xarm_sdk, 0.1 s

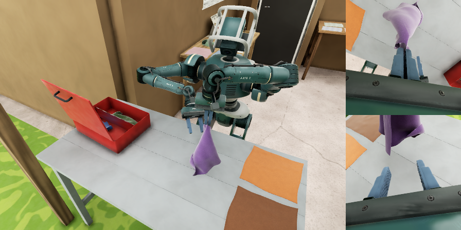R 429 12 164, 60 55 -58, 73 -67 11, 50. L 504 97 310, 0 -1 -100, 34 -94 1, 2. Base. Camera 1115 339 833, -66 -45 -60, -55 84 -2
right.set_servo_cartesian([429.1, 11.8, 164.4, 168.8, -54.0, 56.4])
right.set_gripper_position(388)
left.set_servo_cartesian([504.4, 97.1, 310.4, 179.3, 0.2, 20.0])
left.set_gripper_position(19)
base.move(0.0, 0.0, 0.0)

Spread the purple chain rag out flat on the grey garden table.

right.set_servo_cartesian([419.5, 25.2, 170.5, 171.4, -62.0, 49.0])
right.set_gripper_position(367)
left.set_servo_cartesian([507.7, 95.3, 318.4, 179.3, 0.2, 23.9])
left.set_gripper_position(23)
base.move(0.0, -0.2, 0.0)
